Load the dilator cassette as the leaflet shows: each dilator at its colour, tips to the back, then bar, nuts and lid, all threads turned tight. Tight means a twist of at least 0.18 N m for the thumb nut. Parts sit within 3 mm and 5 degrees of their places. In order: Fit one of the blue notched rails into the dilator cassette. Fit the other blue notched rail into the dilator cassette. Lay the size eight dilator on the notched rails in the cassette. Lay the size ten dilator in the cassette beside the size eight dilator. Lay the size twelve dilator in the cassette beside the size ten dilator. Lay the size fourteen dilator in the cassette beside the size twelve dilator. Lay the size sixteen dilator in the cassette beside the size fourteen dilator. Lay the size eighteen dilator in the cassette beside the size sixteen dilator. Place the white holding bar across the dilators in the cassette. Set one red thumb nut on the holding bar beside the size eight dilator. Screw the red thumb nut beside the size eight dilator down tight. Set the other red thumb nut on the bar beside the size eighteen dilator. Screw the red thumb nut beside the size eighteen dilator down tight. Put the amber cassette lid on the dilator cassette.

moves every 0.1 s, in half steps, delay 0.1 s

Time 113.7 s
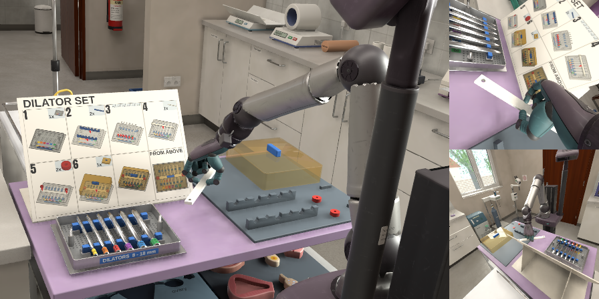C521 R495653574509600502408507538008t518531606i519562608m506545562r490542556l478542551e569554509

R411496408501548497500
R413498406501548497500
R412498405501548497500
R412498405501548497500
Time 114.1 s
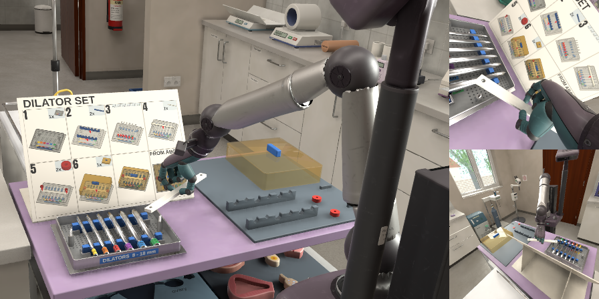C521 R482653560511599500420509559008t518531606i519562608m506545562r490542556l478542551e562554501

R412496405501550497500
R413498406499550496500
R417500413498546497500
R426504419499540498500
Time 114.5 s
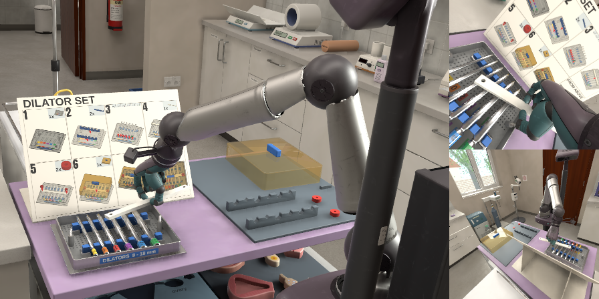C521 R467653544513599497440511580008t518531606i519562608m506545562r490542556l478542551e550558491

R440508434499534498500
R452510445499528498500
R469514463499520498500
R480516477e469522482
